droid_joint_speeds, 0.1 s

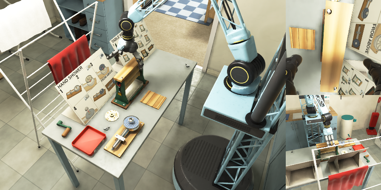R joints 15 31 28 107 -21 45 22, 694 76 265, 3 0 -100, 100 5 3, 141, tips 0 -84 176, 30 125 157, 0 81 178, -30 124 157. Torso joints 584. Camera 64 1009 1160, 34 -60 -73, -87 -49 0

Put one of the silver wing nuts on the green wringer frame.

[0.33, -0.18, 0.14, 0.14, 0.05, 0.08, -0.61, 0.18, 0.000, 0.021, 0.002, 0.000, 0.000, 0.000, 0.000, -0.033, 0.002, 0.000, 0.000, 0.000, 0.000]
